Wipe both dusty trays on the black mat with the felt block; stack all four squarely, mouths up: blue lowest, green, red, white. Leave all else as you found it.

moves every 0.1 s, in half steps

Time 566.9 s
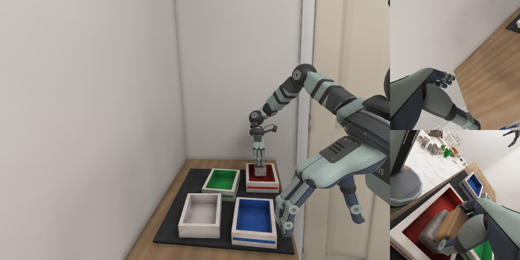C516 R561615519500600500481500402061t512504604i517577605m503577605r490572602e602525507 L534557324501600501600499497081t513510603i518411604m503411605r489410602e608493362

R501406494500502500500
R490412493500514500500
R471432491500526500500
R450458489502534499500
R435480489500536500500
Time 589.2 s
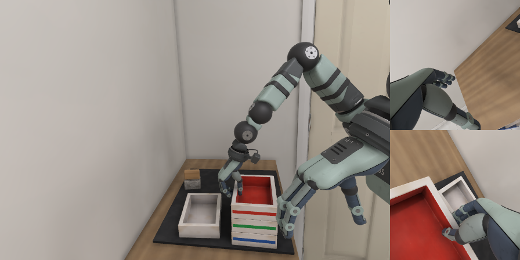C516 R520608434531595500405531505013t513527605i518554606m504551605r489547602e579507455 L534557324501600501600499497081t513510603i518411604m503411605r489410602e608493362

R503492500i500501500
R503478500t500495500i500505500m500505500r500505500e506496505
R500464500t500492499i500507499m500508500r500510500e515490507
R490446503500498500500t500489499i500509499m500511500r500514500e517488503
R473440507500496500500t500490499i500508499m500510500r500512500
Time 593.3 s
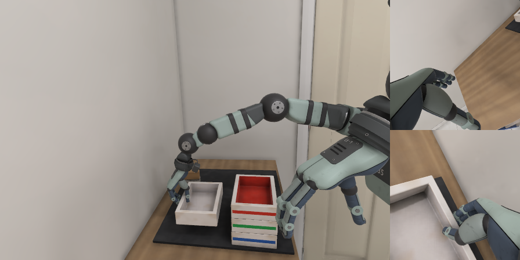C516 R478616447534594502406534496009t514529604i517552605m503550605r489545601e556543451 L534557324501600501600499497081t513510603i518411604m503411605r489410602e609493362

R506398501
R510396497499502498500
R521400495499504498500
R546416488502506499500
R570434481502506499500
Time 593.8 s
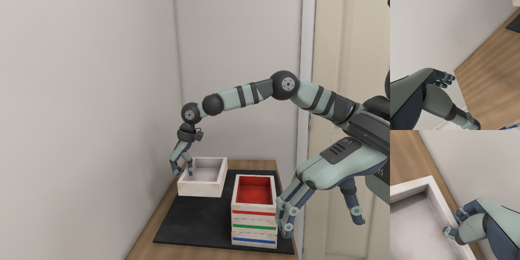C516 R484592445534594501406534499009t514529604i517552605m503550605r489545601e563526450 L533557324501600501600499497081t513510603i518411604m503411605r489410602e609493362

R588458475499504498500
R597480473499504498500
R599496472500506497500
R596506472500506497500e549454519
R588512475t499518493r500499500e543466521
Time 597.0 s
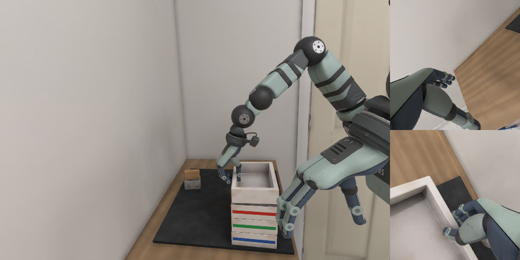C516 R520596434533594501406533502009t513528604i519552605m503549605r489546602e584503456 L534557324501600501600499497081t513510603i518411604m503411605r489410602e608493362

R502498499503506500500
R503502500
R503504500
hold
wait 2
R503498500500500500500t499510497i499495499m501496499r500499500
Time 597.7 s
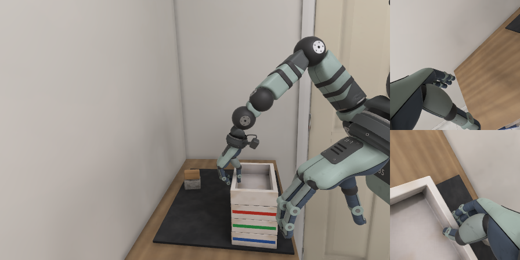C516 R520597434533595502406533504009t513528604i519552605m503549605r489546602e584503455 L534557324501600501600499497081t513510603i518411604m503411605r489410602e608493362

Rt500501500i500499500m500499500r500499500
R503496500t500499500i500501500m500501500r500501500
hold
R503496500t500500499i500501500m500501500r500502500
R502492499t500500499i500501500m500502500r500502500
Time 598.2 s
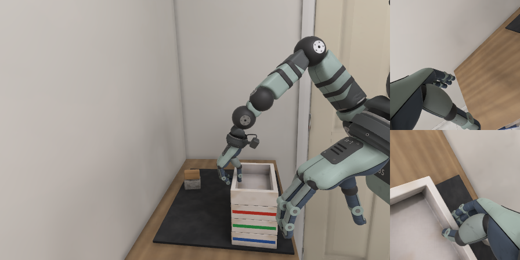C516 R520597434533595502406533504013t513526605i518553605m503551605r489547602e584503455 L534557324501600501600499497081t513510603i518411604m503411605r489410602e608493362

R502474499t500495500i500505500m500505500r500505500
R503452500t499490500i500509500m500510500r501507499
R508426507t499488500i500512500m500512500r500516500
R516406515i499509500m500510500r500514500
R532410536i499504500r500510500
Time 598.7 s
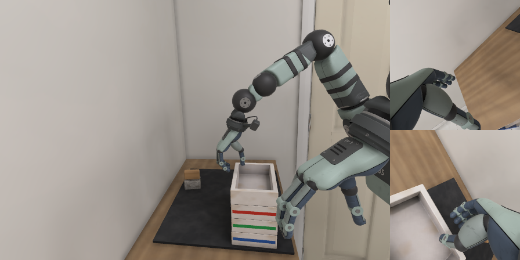C516 R521581436533595502405532504037t512515604i518565605m503563605r489562602e592498456 L534557324501600501600499497081t513510603i518411604m503411605r489410602e608493362

R548426559i499500500
R560454575i500499500
R562476578e563490555
R553490565500500500500e543506575
R537494547e520520582
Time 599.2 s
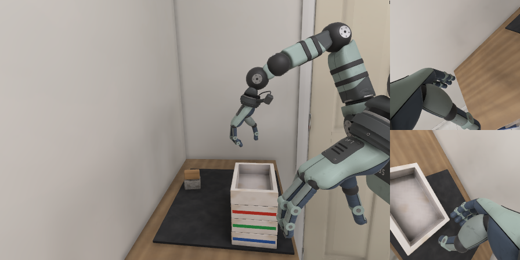C516 R534570452532595502405532504040t512513604i518566605m503566605r489566602e609494470 L534557324501600501600499497081t513510603i518411604m503411605r489410602e608493362

R519496526e505518554
R508498507
hold
hold
R503498498
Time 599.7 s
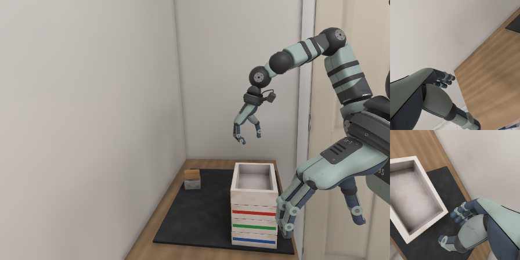C516 R537570457533595502406532504040t512513604i518566605m503566605r489566602e610496477 L534557324501600501600499497081t513510603i518411604m503411605r489410602e608493362

hold
hold
hold
hold
hold
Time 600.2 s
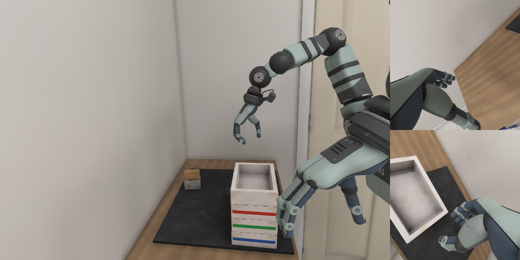C516 R537570457533595502406532504040t512513604i518566605m503566605r489566602e610496477 L534557324501600501600499497081t513510603i518411604m503411605r489410602e608493362

hold
hold
hold
hold
hold
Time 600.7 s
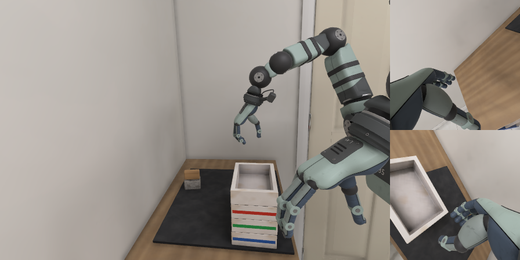C516 R537570457533595502406532504040t512513604i518566605m503566605r489566602e610496477 L534557324501600501600499497081t513510603i518411604m503411605r489410602e608493362

done
